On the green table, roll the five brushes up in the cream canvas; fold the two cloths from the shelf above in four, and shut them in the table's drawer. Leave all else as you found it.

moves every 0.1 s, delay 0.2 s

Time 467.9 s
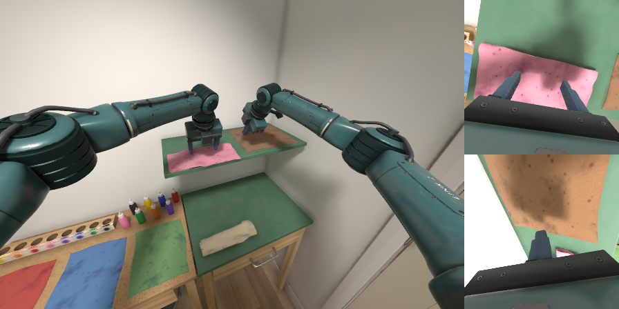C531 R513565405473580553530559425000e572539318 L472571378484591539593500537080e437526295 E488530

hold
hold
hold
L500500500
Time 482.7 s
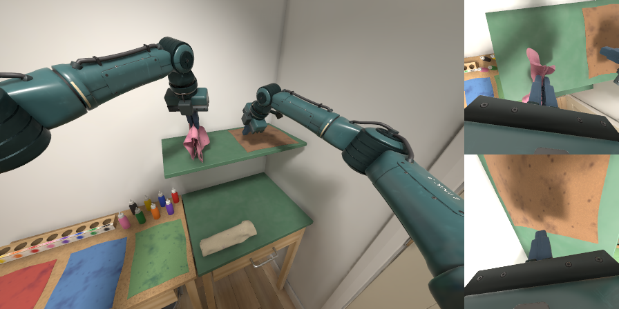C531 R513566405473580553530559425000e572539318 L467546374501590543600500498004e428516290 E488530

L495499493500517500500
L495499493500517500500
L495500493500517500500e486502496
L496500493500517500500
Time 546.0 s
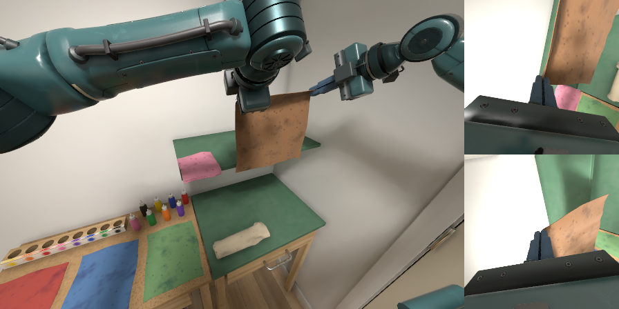C531 R558519370455550574519586453002e621532280 L504520350491549587519587453002e437508288 E488530

R494506516 L494505516498500499500e497502501
R493504519499500499500 L492503519
R492503520499500499500 L491502520499500499500
R491502520498500499500 L492504520499500499500
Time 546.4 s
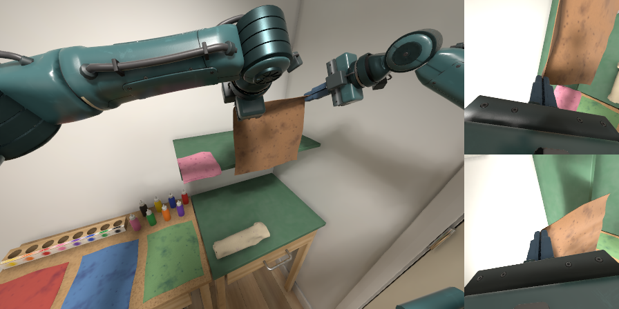C531 R556523375455551574519586452002e620533282 L503524354492550586519586452002e436511289 E488530

R492503520e489492513 L492504520498500499500
R492505519499500500500 L493505519
R493506518499500500500 L493506518
R493508517 L493508517499500500500
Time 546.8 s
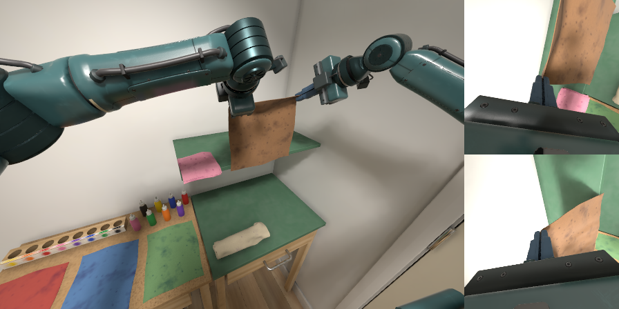C531 R552525383456553572520585450002e615530288 L499526362492552585520585451002e435513290 E488530

R493509518499500499500 L492508518
R493509518499500499500 L493509518499500499500
R493509517 L493509517499500499500
R493509517499500500500 L493509517
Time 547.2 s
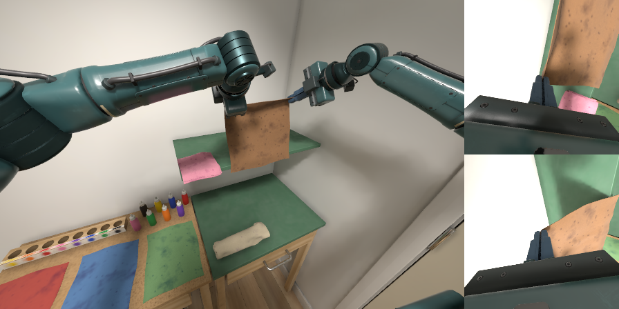C531 R549528391456554572520584449002e611529293 L496529370492553584520584449002e435516291 E488530

R493509517 L493509517499500500500
R493510516499501499500 L494510516499500499500
R494510515499501499500 L494510515499500499500
R494511513 L494511513
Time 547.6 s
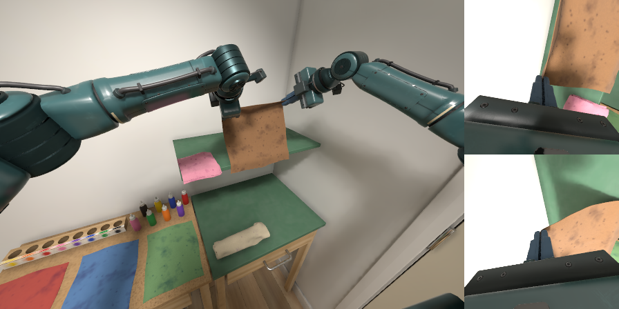C531 R546533399456555571521583448002e604529300 L493533378492554584521583448002e436520293 E488530

R495511513499500500500 L495511513499500500500
R495511513 L495512513
R495512513499500500500 L495512513499500499500
R495512513499500499500e488499509 L495511513
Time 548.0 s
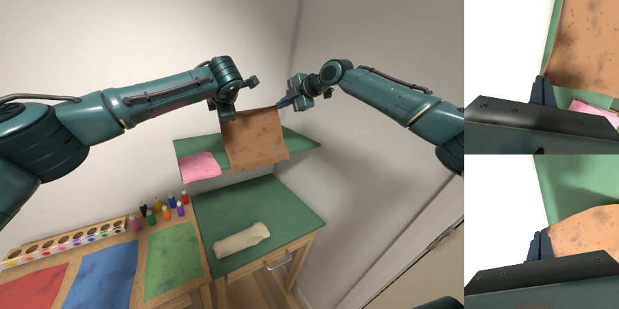C531 R544537404457556570521582447002e601530303 L491537384493555583522582447002e436523294 E488530

R494511513e488499508 L495511513499500500500
R495510513499500500500e488501508 L495511513499500500500
R495510512499500500500 L495510512
R497508509 L496508509
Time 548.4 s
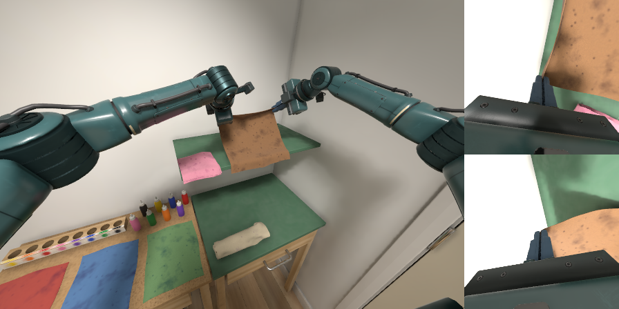C531 R541542411457558569522581446002e595531307 L488543390493557582522581446002e438526295 E488530

R497505506 L498506506499500499500
hold
L500500500500500500500
hold
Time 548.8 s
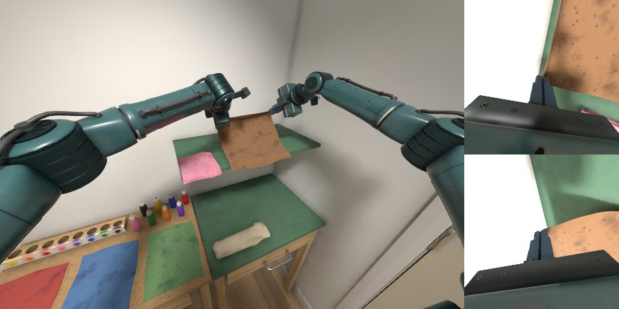C531 R540545414457558569522581446002e592532309 L487546393494558582523580445002e439528295 E488530

hold
hold
hold
hold
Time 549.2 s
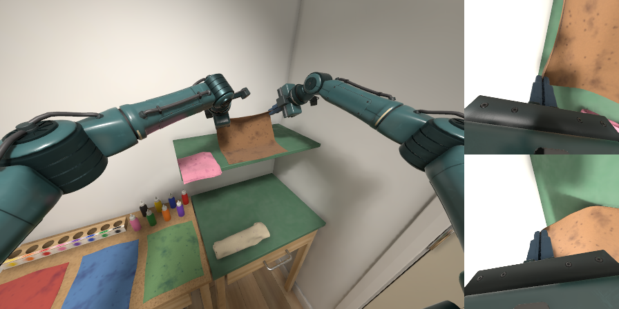C531 R540545414457558569522581445002e592532309 L487546393493557582522581445002e439528295 E488530

R501501498 L500501499
R502502496 L501502497
R503504493501500500500 L503503493501500501500
R505505491 L504504491502500501500e494496499
R505506490502500501500 L505505490502500501500e494497499
R505506489502500501500 L504504489502500501500
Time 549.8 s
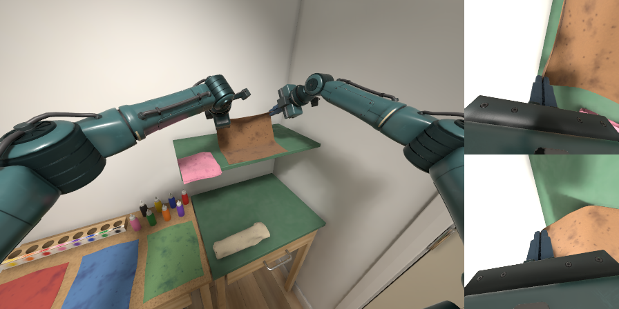C531 R541546412457557570522581446002e596533307 L488547391493556582522582446002e437528295 E488530

R505507487502500501500 L505506488502500501500
R506507486502499501500 L505507488502500501500
R506509485502499501500 L506508486502500501500
R507510484502500501500 L506509484502500501500
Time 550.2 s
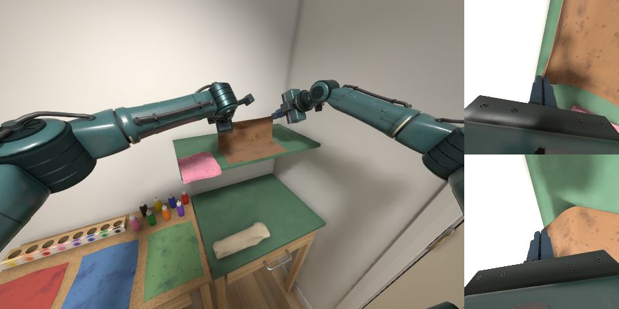C531 R543549407456554572520583449002e603535302 L490549387492553584521584449002e434528295 E488530

R506511484503500501500 L506510484503500501500
R506511484503500501500 L506511484503500501500
R506511485503500501500 L506512485503499502500
R506512487504500502500 L506512487504499502500
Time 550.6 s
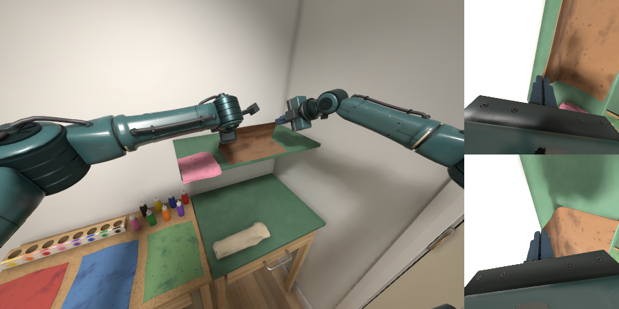C531 R546553400455551574519586453002e610538296 L492553380492549587519586453002e432529295 E488530

R505512488504500502500 L506512488504500502500
R505512488504500502500 L505512489504500502500
R504512489504499501500 L503512489504500502500
R504512489504499501500 L504512489504500501500
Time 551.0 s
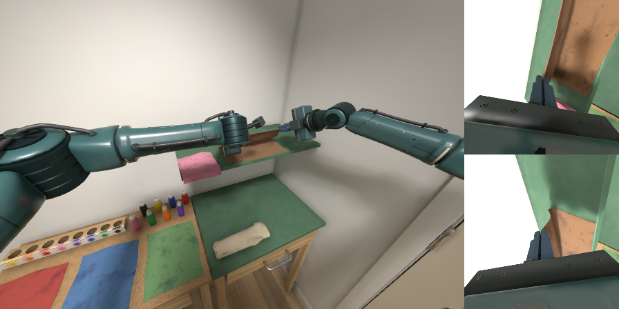C531 R548557395454546576517588457002e614541291 L495557375490545589517589457002e432531295 E488530

R504513490504500502500 L504513490504500501500
R504513491504500502500 L504514491504500502500
R504514492504500502500 L504514492504500502500
R503514492503500501500 L503513492503500502500e504503501
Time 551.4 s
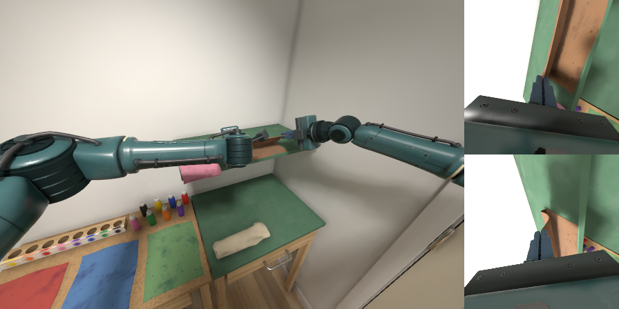C531 R550562391453540578515591462002e619543286 L496562370489539591516591462002e432533296 E488530

R503513492503500501500 L503513492503500501500
R503512493503500501500 L502512493503500501500
R502510495503500501500 L502510495502500501500
R501506497 L502506497502500501500
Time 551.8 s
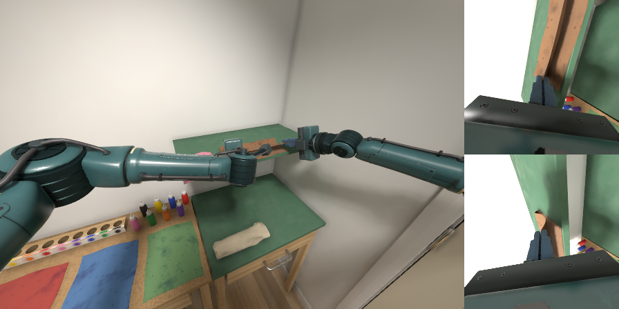C531 R551568387452536580514593467002e621546282 L498568367488534593513594467002e433536296 E488530

R501503498 L501503498
L500501499
R500500500
hold
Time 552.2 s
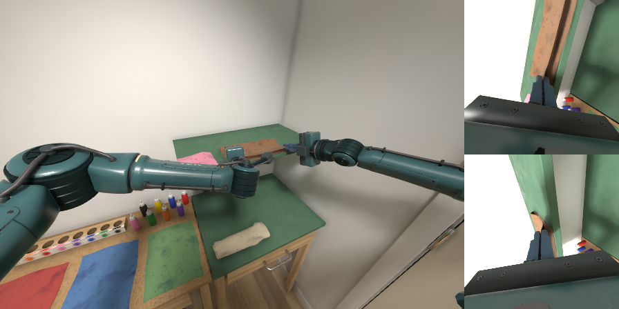C531 R552571385452533581513594469002e622547280 L498571365488532594512595470002e434538296 E488530

R500499500500500500510 L500500500500500500510
R500499500501500500505 L500499500500500500505
R500498500501500500511 L500498500500500500504
R500497501 L500497500
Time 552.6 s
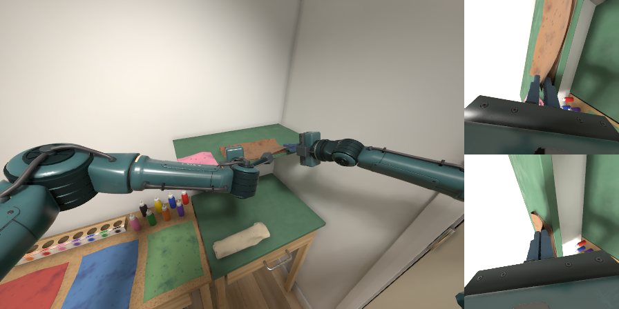C531 R552571386452533581513594469002e622547280 L498571365488532594512595470005e434538296 E488530

R501496501501500501513 L500497500500499500511
R500497501 L500497500
L501498500
R500499500
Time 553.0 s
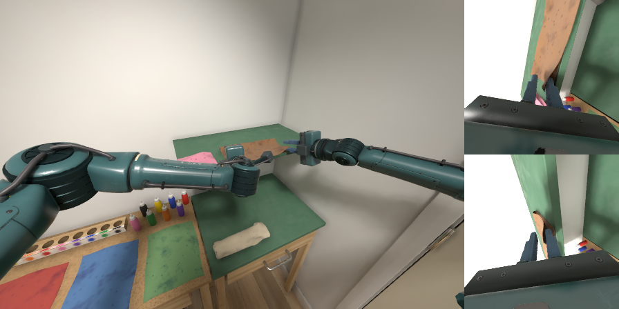C531 R552570386452532582512595470017e622547280 L498570365487532594512594470018e434537296 E488530

hold
hold
R501499498 L500499499
R502499495 L501499497
R504499492 L502499495
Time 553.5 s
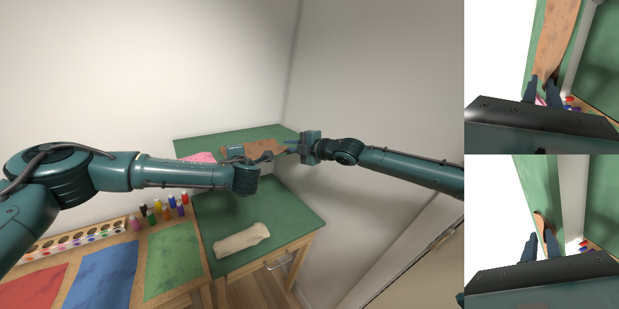C531 R552570386452532582512595470017e622547280 L498570365487532594512595470018e434537296 E488530

R506498489500500500503 L502499493
R507498488 L502499492
R505497488499500500500 L502498492
R503496491498501499500 L503498492
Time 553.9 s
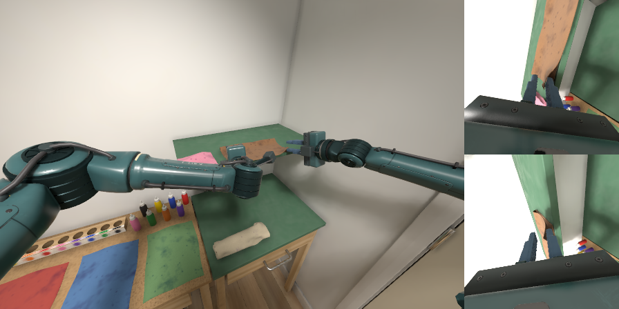C531 R554569382452532582512595470020e624546277 L499569363488532594512595470018e434537296 E488530

R500493494497502498494 L502499492
R494488500494502497500 L502499493500501500500
R487483505492503495495 L502499493500501500503
R483482509491504494500e486489526 L502499493
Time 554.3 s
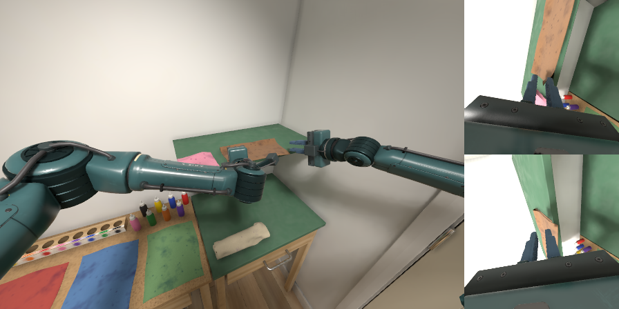C531 R554566379455537581514593465014e625545274 L500569359488532594512595470018e434536296 E488530

R482485510490505495500 L502499492501500500503
R481491510492507496500 L502500492
R480498510494509497500 L501501493501500501504
R480501512495510498500 L500501494502500501500
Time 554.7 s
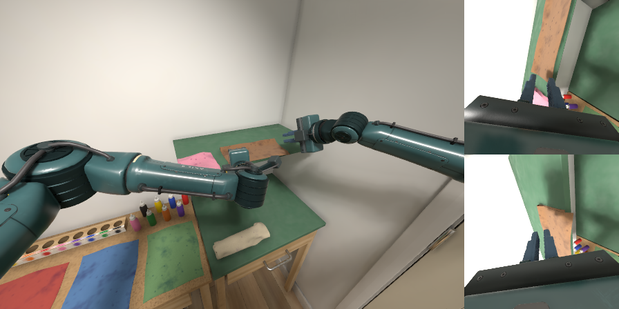C531 R548560382462549578517587454011e621542283 L501568356489531594512595470024e434536296 E488530

R480503512496511499497 L501500494502500501504
R480504511496511499500 L501501493502500501500e503498500
R480505511496511499500 L501501493502500501504e503498500
R480504511496510499500 L501501493502501501500e501499500
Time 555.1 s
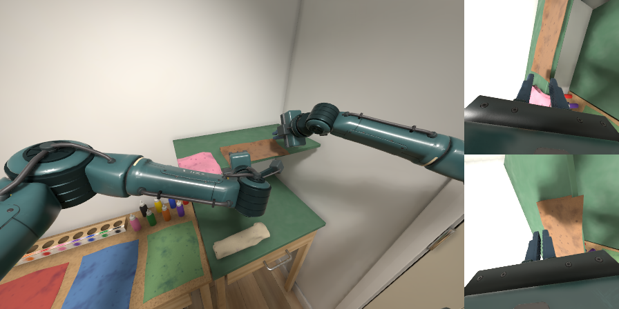C531 R539561387475556579512583445006e612540294 L501569353488529595511596473032e435536296 E488530

R480505511496510498500 L500501493502501500504e501500500
R480505511495511498500 L500501494502500500500
R480505511495511499494 L500501494502500501504
R480504511496510499500 L501501493502500501500
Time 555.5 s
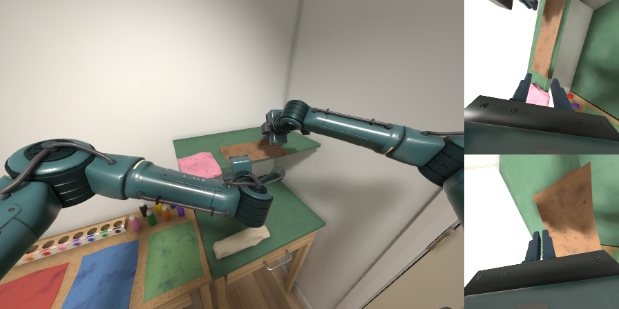C531 R530563392491562578504578438006e597537307 L502569350489525596510597476040e436536296 E488530

R480504511496510499500e466493516 L501501493502500501504
R480504510496510499500 L501501493502500501500
R480503509496510498500 L500501494502500501500
R484503507497508499500 L500500495
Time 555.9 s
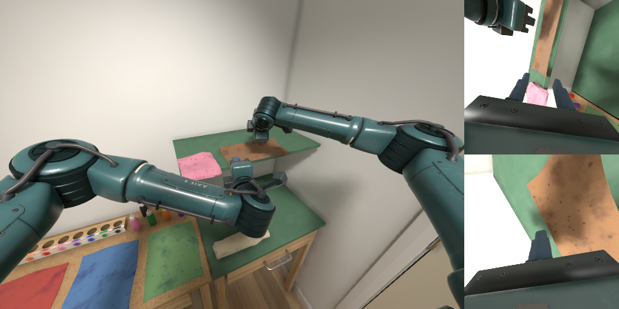C531 R522564397501566575496575434000e586535313 L502569348489522597509597479048e436536297 E488530

R489502505498505499500 L500500497501501500500
R496502502499503500500
hold
R500500500500500500500
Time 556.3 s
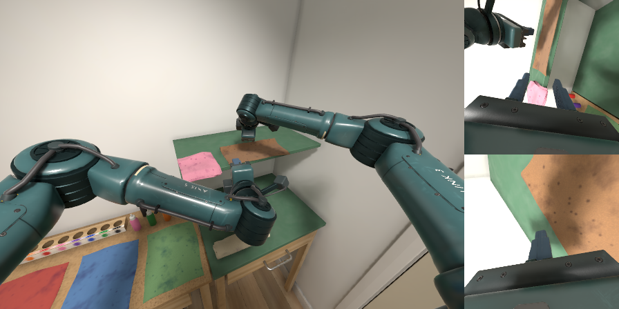C531 R516565399510569571491572431000e573534317 L502569346489520597508598480048e437536297 E488530

hold
L500500500
R500502500
R500505499
R501509499
R501511498
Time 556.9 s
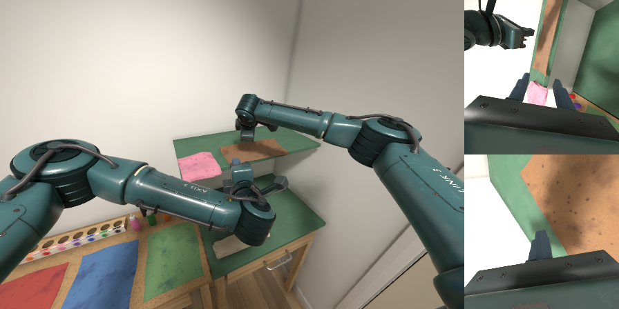C531 R516566399510569571490572431000e573534317 L502569346489520597508598481048e437536297 E488530

R501511499500499500500
R501510499
R500509500
R499508500
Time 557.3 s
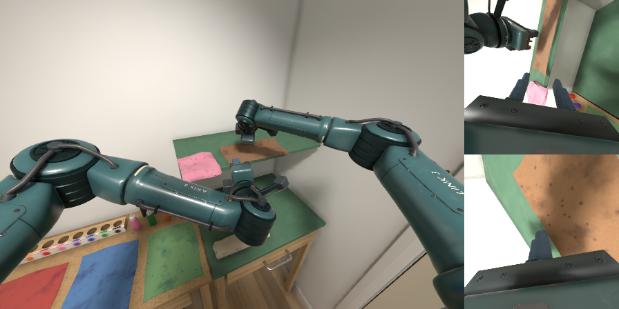C531 R517570399510569571491572431000e574537317 L502569346489520597508598481048e437536297 E488530

R499506500
R500505500
hold
hold
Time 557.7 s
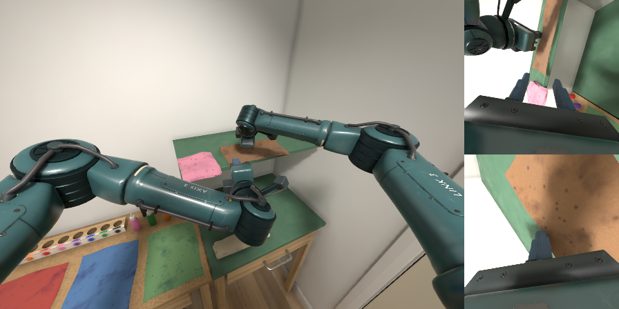C531 R516573398510569571491572431000e574538317 L502569346489520597508598480048e437536296 E488530

R501497500500501500500
R502493500500502500500
R502489499500503500500
R503487499500504500500
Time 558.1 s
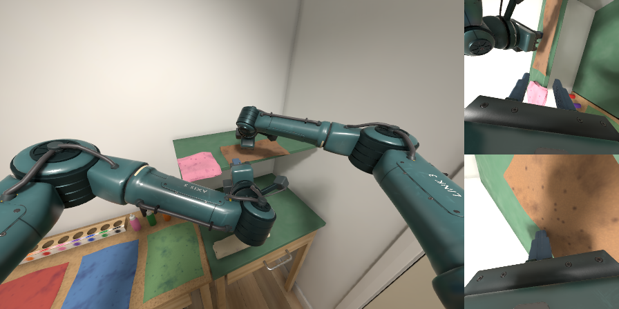C531 R517574399510570571491572431000e574538317 L502569346489520597508598481048e437536297 E488530

R507487500500506500500
R510491502500508500500
R514495505500510500500e494494501
R517498507501513500500e493495501
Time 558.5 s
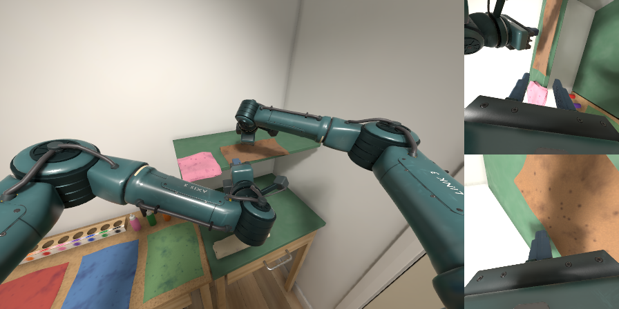C531 R518569398514569571486572432000e573536318 L502569346489520597508598481048e437536297 E488530

R519499507501514500500
R519500506500514499500
R519500507500514499500
R518500506501514500500
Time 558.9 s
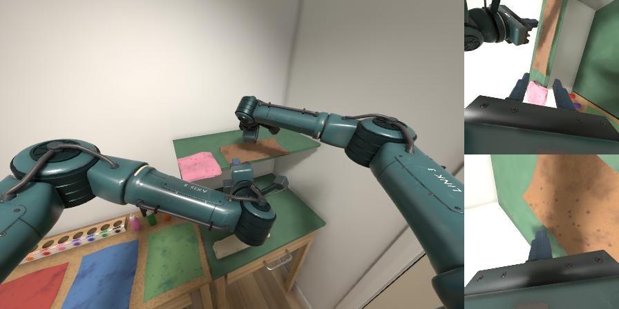C531 R525567401526569568475572436000e571534318 L502569346489520597508598481048e437536297 E488530

R516501505501512500500
R512503504500509500500
R507506502500506500500
R503508502500504500500
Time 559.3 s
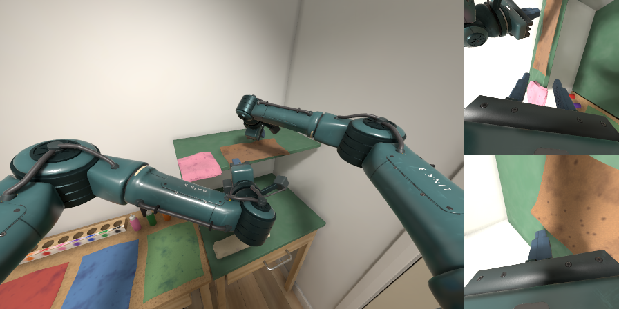C531 R533567403539568562463573442000e567534319 L502569346489520597508598481048e437536297 E488530

R501509501500503500500
R501509501
R502508501500501500500
R502505501500501500500
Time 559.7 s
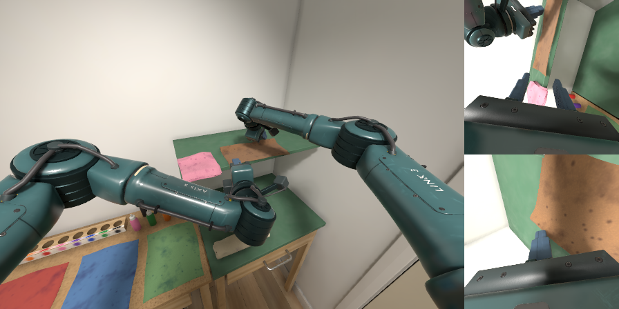C531 R535571404544569558459573445000e564536319 L502569346489520597508598481048e437536297 E488530

R500503500
hold
R500500500
hold
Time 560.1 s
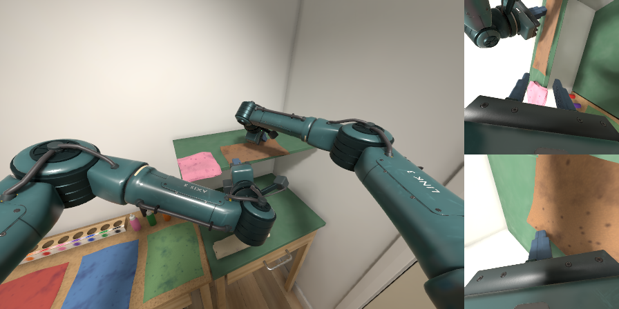C531 R535573404544569558458573446000e564537319 L502569346489520597508598481048e437536297 E488530

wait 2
R500501499501501500500
R501502496
R502504496500501499500
R502503498
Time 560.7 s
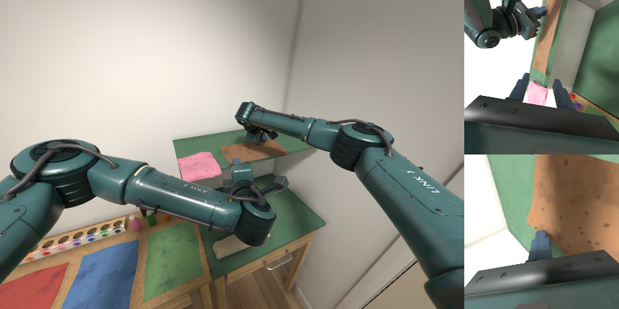C531 R535573404545568558458573447000e565537319 L502569346489520597508598481048e437536297 E488530

R500503499
R499503500
R500503500
R500504500
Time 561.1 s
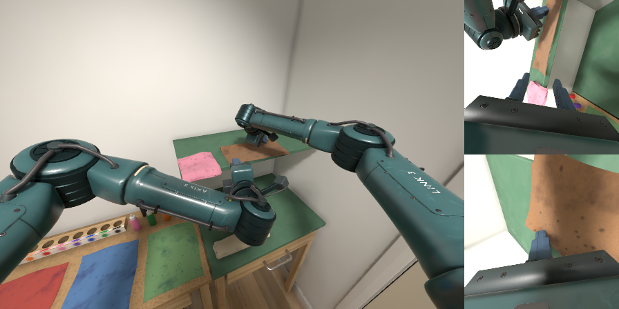C531 R536574403546568558458574447000e565538319 L502569346489520597508598481048e437536297 E488530

hold
R500503500
hold
R501503502
R501503504500499501500
R501503507500498501500
R500503511499495500500
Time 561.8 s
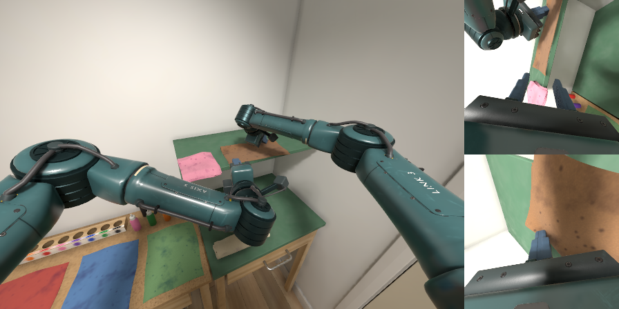C530 R536574404546567558458574447000e565538320 L502569346489520597508598481048e437536297 E488530

R498503515499493500500
R495503517500491500500
R494503517500490500500
R493503517500489500500
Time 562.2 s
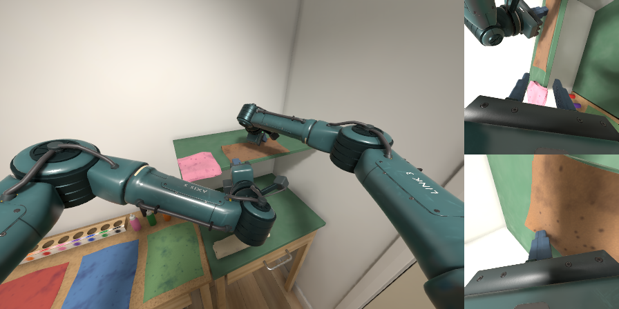C530 R536574407542568560461574444000e564538320 L502569346489520597508598481048e437536297 E488530

R492503517500489500500
R490503516500488500500
R488503515499487501500
R486503512499487501500
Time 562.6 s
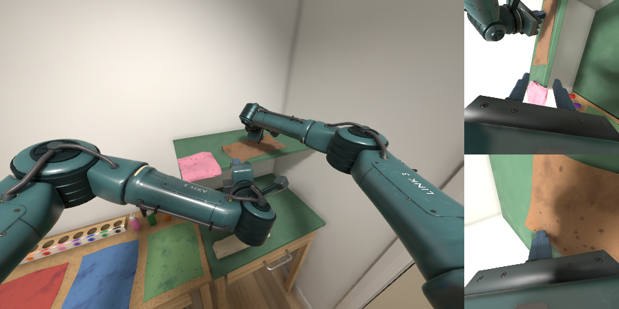C530 R533574414533567566470574440000e563539320 L502569346489520597508598481048e437536297 E488530

R484503509500487500500
R481503507500486500500
R480504505500485500500
R480504504500485500500
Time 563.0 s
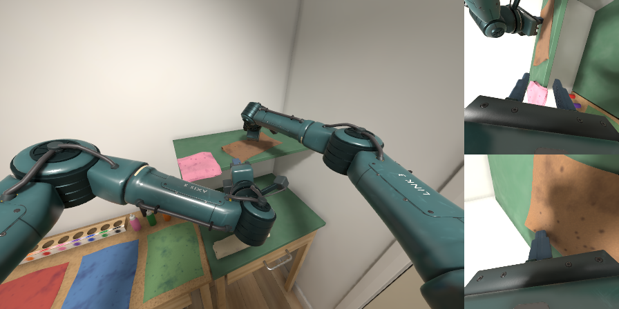C530 R527574419520568571481574435000e561540320 L502569346489520597508598481048e437536297 E488530

R479503503499485500500
R478504502499485501500
R478504500500485501500
R479503499500485500500
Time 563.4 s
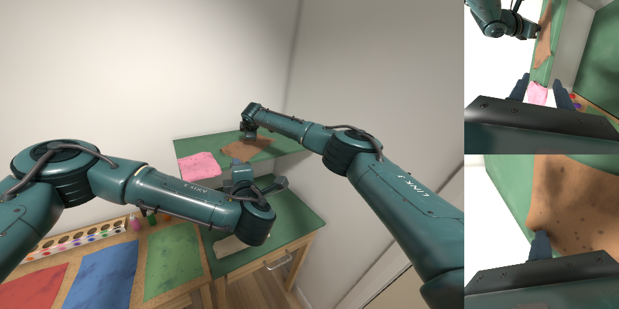C530 R518574421503568573497574432000e561541320 L502569346489520597508598481048e436536297 E488530

R479504498499485500500
R478504497499485500500
R479504496499485500500
R479504495500485500500
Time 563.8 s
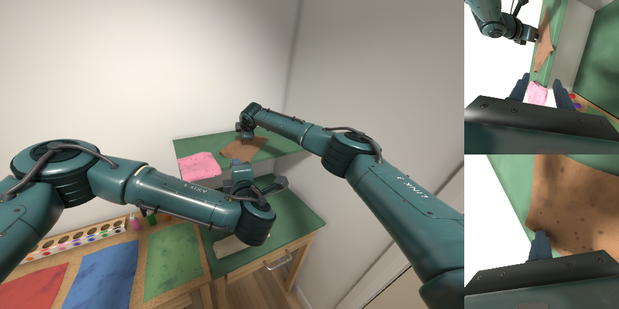C530 R511574420490567573510574433000e561542320 L502569346489520597508598481048e436536297 E488530

R480504494500485500500
R480504493499485500500
R481504492499486500500
R482504491499486500500
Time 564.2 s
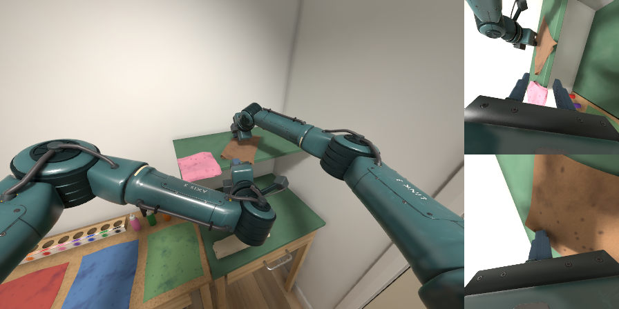C530 R501574418473567569525574438000e561544320 L502569346489520597508598481048e436536297 E488530

R483504490499486500500
R484504490499487500500
R485504490499487500500
R486504489499487500500
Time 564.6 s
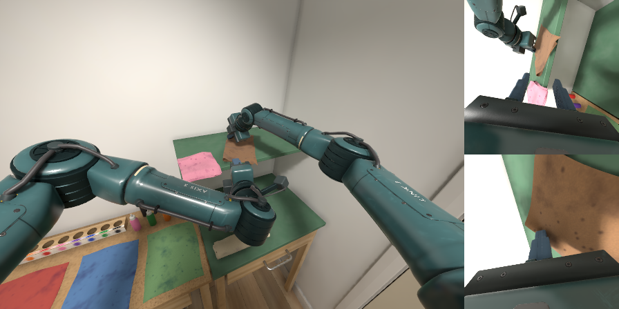C530 R495574415461567563536574443000e561546320 L502569346489520597508598481048e437536297 E488530

R487504489500488500500
R488504490500489499500
R490504490499490499500
R490504490499490500500
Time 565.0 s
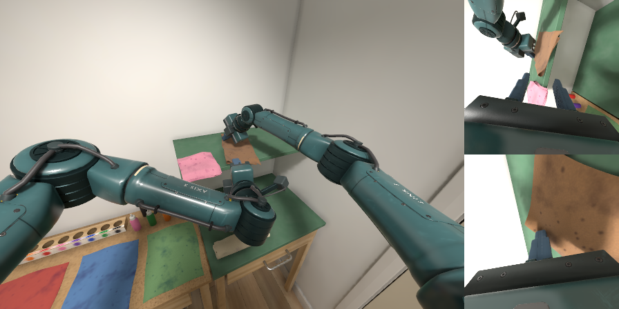C530 R489574410450567555545574450000e561547320 L502569346489520597508598481048e437536297 E488530

R491504490499491500500
R494504492499493500500
R496504496
hold
